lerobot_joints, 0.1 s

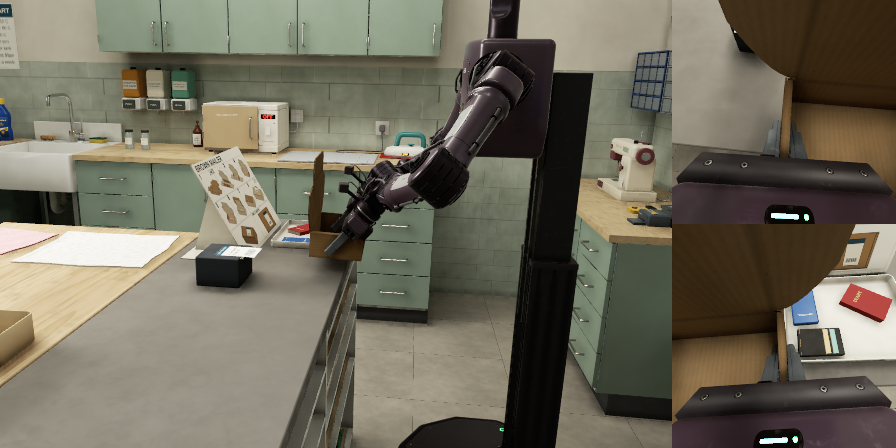R joints 17 42 -67 115 21 -65 51, 467 -101 79, 67 2 -74, 4 -100 1, 8. L joints 36 47 -86 116 7 -71 82, 452 108 72, 66 3 -75, 4 -100 -1, 9. Torso joints 862. Base. Camera 254 1524 517, 13 -96 -26, -99 -13 2
{"right_j1.pos": 17.0, "right_j2.pos": 42.2, "right_j3.pos": -66.6, "right_j4.pos": 115.4, "right_j5.pos": 21.2, "right_j6.pos": -65.5, "right_j7.pos": 51.2, "right_grip.pos": 8, "left_j1.pos": 36.3, "left_j2.pos": 46.8, "left_j3.pos": -86.0, "left_j4.pos": 116.4, "left_j5.pos": 6.9, "left_j6.pos": -71.1, "left_j7.pos": 82.0, "left_grip.pos": 8, "t1.pos": 862.0, "forward.pos": 0.0, "left.pos": 0.0, "turn_left.pos": 0.0}

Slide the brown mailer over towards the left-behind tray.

{"right_j1.pos": 16.7, "right_j2.pos": 41.2, "right_j3.pos": -65.3, "right_j4.pos": 114.7, "right_j5.pos": 19.6, "right_j6.pos": -65.9, "right_j7.pos": 51.2, "right_grip.pos": 4, "left_j1.pos": 36.1, "left_j2.pos": 46.8, "left_j3.pos": -85.2, "left_j4.pos": 115.9, "left_j5.pos": 6.6, "left_j6.pos": -70.8, "left_j7.pos": 81.8, "left_grip.pos": 0, "t1.pos": 861.9, "forward.pos": -0.1, "left.pos": -0.2, "turn_left.pos": 0.0}
